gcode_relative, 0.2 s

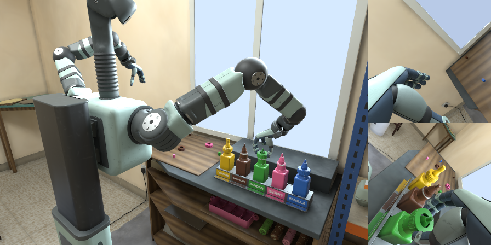R 485 -357 165, -1 0 -100, 21 98 0, 35, tips 11 14 104, 20 62 105, 5 61 106, -8 36 47. L 441 330 394, 0 0 -100, -99 -17 0, 81, tips 13 10 103, 18 -89 104, 3 -89 105, -11 -90 102. Base. Camera -377 -681 593, 72 61 -32, 64 -77 -2

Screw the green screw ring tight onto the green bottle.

T1 G91 G1 X-0.1 Y-0.2 Z-7.3 A0.0 B0.0 C0.0 S20.2
